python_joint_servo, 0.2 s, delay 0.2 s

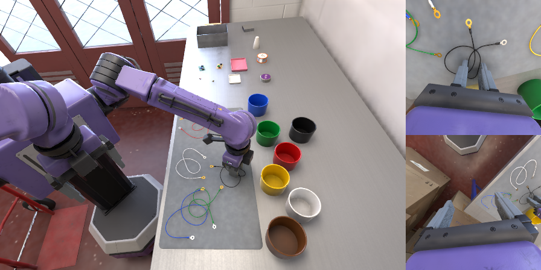R joints 145 9 69 78 105 116 -158, 424 17 223, 0 0 -100, 0 100 0, 94. L joints 135 -12 -27 77 52 -78 7, 584 323 12, 0 0 -100, -17 99 0, 27. Torso joints 596. Camera 770 28 611, -47 44 -77, 75 65 -10
right.servo_j([2.527, 0.153, 1.202, 1.359, 1.841, 2.027, -2.757])
right.gripper.move(0.094)
left.servo_j([2.351, -0.203, -0.473, 1.352, 0.901, -1.364, 0.115])
left.gripper.move(0.027)
torso.move(0.596)

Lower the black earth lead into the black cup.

left.gripper.move(0.008)
